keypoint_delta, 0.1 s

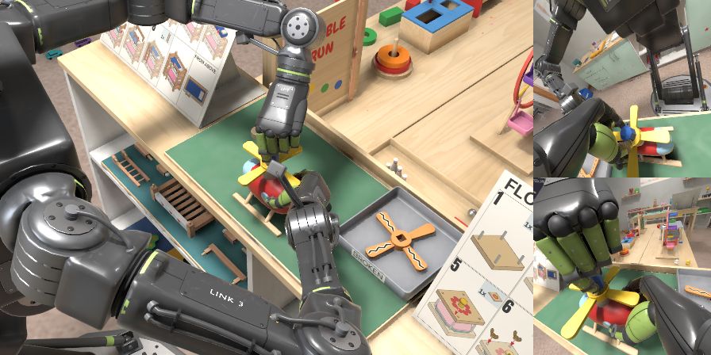R 30 918 812, -52 68 51, 69 -1 72, 44, tips 16 17 124, 21 77 126, 4 76 126, -12 71 121, -28 88 110. L 12 836 833, 1 100 -3, 37 2 93, 11, tips 15 -28 124, 15 -64 125, 6 -45 63, -10 -43 56, -22 -41 51. Base. Camera 994, 0 73 68, 100 0 0

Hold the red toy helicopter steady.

R500505500511501508490502487t495534490i499480496m501489497r501497499l500501500 L498500498494499496504501517t500498500i500502500m500500500r500500499l500500500 B500500500
